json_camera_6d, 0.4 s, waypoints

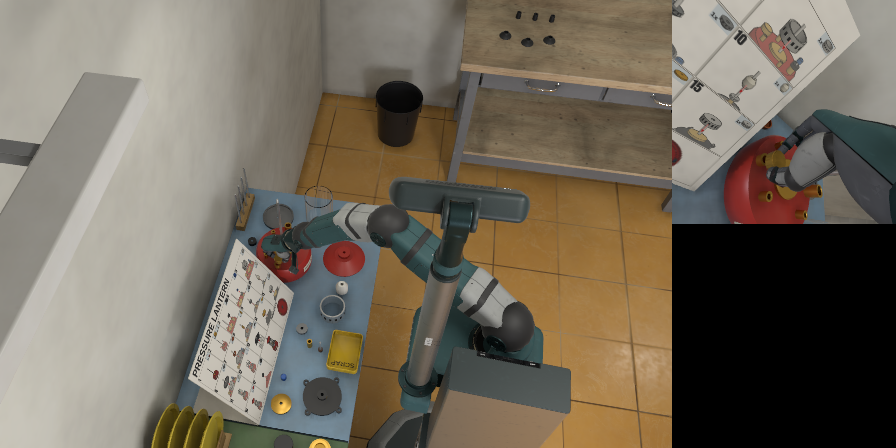R -174 100 1952, 8 45 89, -92 -31 24, 13, tips 15 28 124, 16 65 125, 6 45 63. Base. Camera 1763, 0 -58 -81
{"arm": {"position": [-0.174, 0.100, 1.952], "rotation": [-0.387, 0.838, -0.383, -0.918, -0.315, 0.240], "gripper": 0.013, "thumb": [0.015, 0.028, 0.124], "index": [0.016, 0.065, 0.125], "middle": [0.006, 0.045, 0.063]}, "base": [0.000, 0.000, 0.000]}

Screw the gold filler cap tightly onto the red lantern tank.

{"arm": {"position": [-0.183, 0.100, 1.961], "rotation": [-0.387, 0.839, -0.383, -0.919, -0.318, 0.232], "gripper": 0.000, "thumb": [0.016, 0.044, 0.119], "index": [0.017, 0.050, 0.121], "middle": [0.006, 0.045, 0.063]}, "base": [0.000, 0.000, 0.001]}
